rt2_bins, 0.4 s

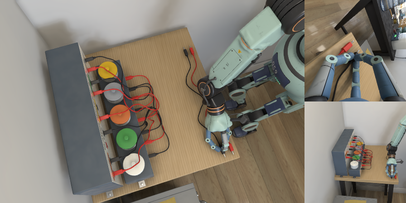R 397 270 17, -5 76 -65, 84 38 38, 4, tips 0 -11 145, 5 2 142, -10 9 146. Camera 668 385 1026, -6 -33 -94, -97 22 -2

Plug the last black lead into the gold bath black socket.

0 128 123 155 128 128 128 255 128 125 129 133 132 131 123 128 130
